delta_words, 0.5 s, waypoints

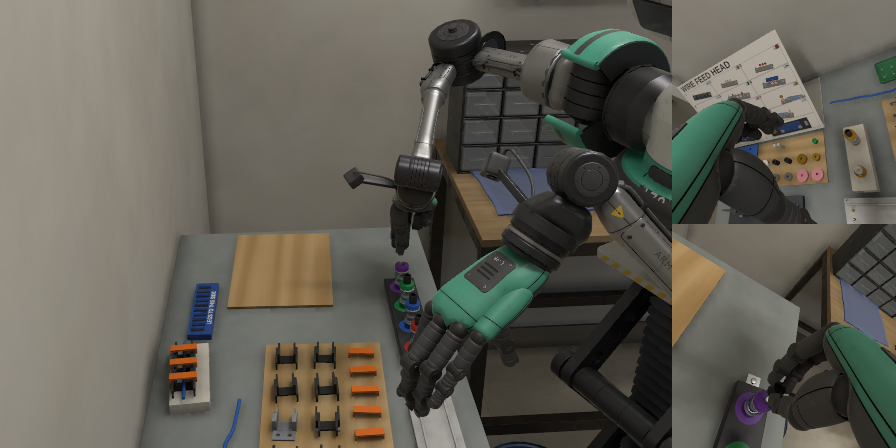R 112 720 1291, -4 100 4, 9 -4 100, 5, tips 14 37 125, 24 57 126, 6 56 125, -10 42 58, -22 41 53. L 119 506 649, 0 100 0, 90 0 44, 96, tips 15 12 123, 21 -106 124, 4 -106 125, -13 -107 122, -28 -104 102. Base. Camera 827, 0 47 89, 100 0 0

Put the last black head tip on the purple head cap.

R right 6 down 12 near 1 tipright 1 close 4t501508498i499495499m500497499r500500500l500500500 L right 0 tipaway 0 B500500500
